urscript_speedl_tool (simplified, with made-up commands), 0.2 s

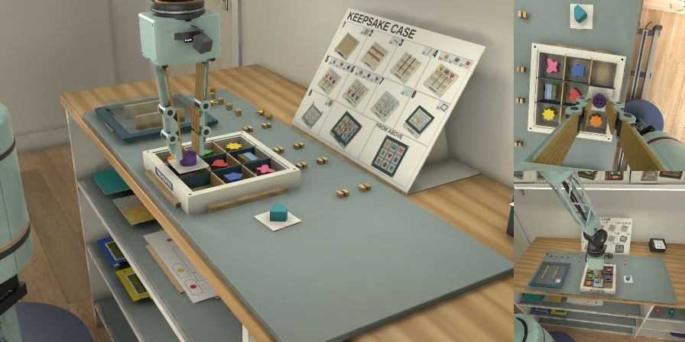R -132 450 1081, 1 100 0, -88 0 -48, 30. Base. Camera 546, 0 43 91, 100 0 0

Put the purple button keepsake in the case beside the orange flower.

speedl(in_tool([-0.003, 0.004, 0.010, -0.02, 0.00, 0.01]), a=5)
rq_move(225)
set_base([0.000, 0.000, 0.00])
